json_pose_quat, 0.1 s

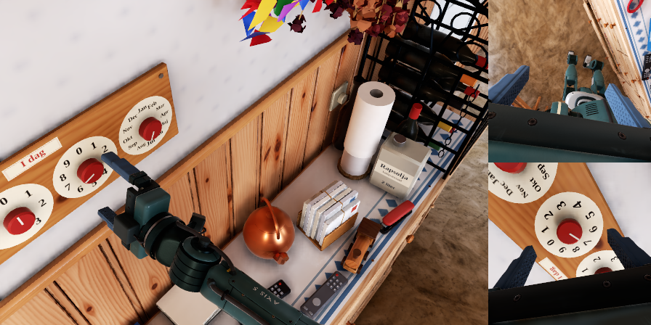R 584 -477 1491, 70 -72 -5, 24 30 -92, 103. L 387 229 1435, 0 0 -100, 0 -100 0, 110. Camera 383 -55 2058, -3 -63 -77, -100 6 0
{"right": {"position": [0.584, -0.477, 1.491], "rotation": [0.380, -0.136, 0.711, -0.575], "gripper": 0.103}, "left": {"position": [0.387, 0.229, 1.435], "rotation": [0.000, -1.000, 0.000, 0.000], "gripper": 0.110}}

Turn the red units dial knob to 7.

{"right": {"position": [0.559, -0.448, 1.499], "rotation": [0.361, -0.128, 0.737, -0.557], "gripper": 0.110}, "left": {"position": [0.386, 0.229, 1.435]}}
